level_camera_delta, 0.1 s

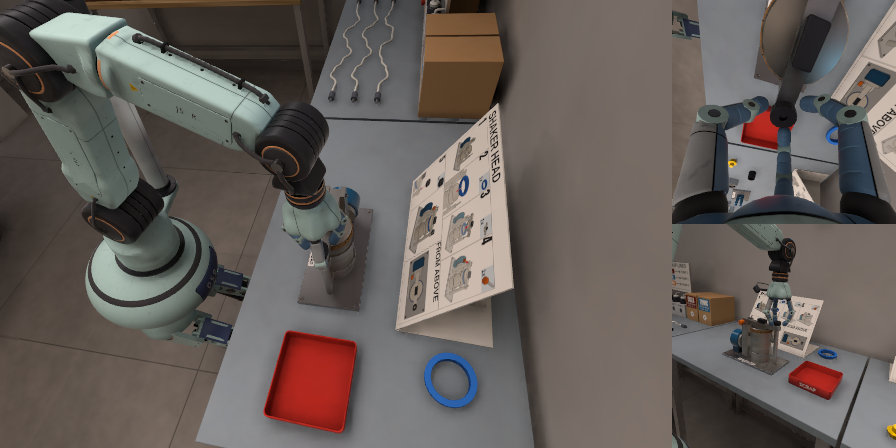R -79 535 332, 0 100 0, 93 0 -38, 41, tips 0 -29 146, 25 15 146, -24 14 146. Camera 731, -8 81 58, 100 9 0

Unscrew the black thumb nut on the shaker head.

R500500500500555500501t500500500i500500500m499500500
